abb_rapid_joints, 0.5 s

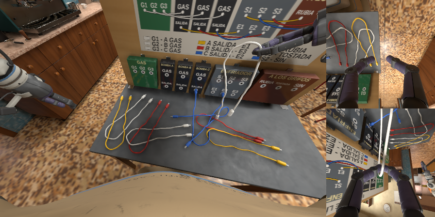R joints 122 72 -83 110 -68 27 5, 428 -291 404, 48 60 -64, -78 62 0, 0, tips 0 -3 145, 0 7 146. L joints 145 60 -127 129 -76 17 55, 338 362 244, 20 -4 -98, 17 99 0, 27, tips 0 22 146, 0 -22 147. Torso joints 529. Base. Head 0 54. Camera 92 0 568, 58 0 -81, 0 -100 0
T_ROB_R: MoveAbsJ [122.5,72.1,-83.4,110.0,-67.8,27.4,4.7], vmax, fine, tool0;
T_ROB_R: g_MoveTo 0.0;
T_ROB_R: Set_thumb [0.0,-3.0,144.6];
T_ROB_R: Set_index [0.0,6.5,145.8];
T_ROB_L: MoveAbsJ [145.1,60.3,-127.5,129.3,-76.2,16.6,54.8], vmax, fine, tool0;
T_ROB_L: g_MoveTo 27.0;
T_ROB_L: Set_thumb [0.0,21.9,146.0];
T_ROB_L: Set_index [0.0,-21.7,146.6];
Set_torso [528.9];
Set_base [0.0,0.0,0.0];
Set_head [-0.1,54.1];

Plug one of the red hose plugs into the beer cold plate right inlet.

T_ROB_R: MoveAbsJ [122.3,71.9,-83.4,110.1,-67.6,27.2,5.0], vmax, fine, tool0;
T_ROB_R: Set_thumb [0.0,23.9,126.2];
T_ROB_R: Set_index [0.0,-33.6,115.9];
T_ROB_L: Set_thumb [0.0,22.6,145.7];
T_ROB_L: Set_index [0.0,-21.3,146.0];
Set_head [-0.1,54.0];
